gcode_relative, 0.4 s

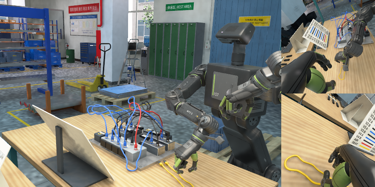R 464 187 64, 0 0 -100, 99 -11 0, 12, tips 17 28 106, 18 66 107, 7 43 75, -10 40 66, -21 39 60. L 404 352 352, -18 -15 -97, -65 76 0, 34, tips 15 -23 124, 24 -71 125, 6 -71 125, -10 -41 66, -21 -39 60. Base. Camera 1087 925 612, -47 -85 -23, -88 47 3

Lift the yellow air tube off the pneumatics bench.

T1 G91 G1 X-0.8 Y0.9 Z-17.3 A0.0 B0.0 C-0.3 S12.0
T2 G91 G1 X0.0 Y0.0 Z0.0 A0.0 B0.0 C0.0 S33.4
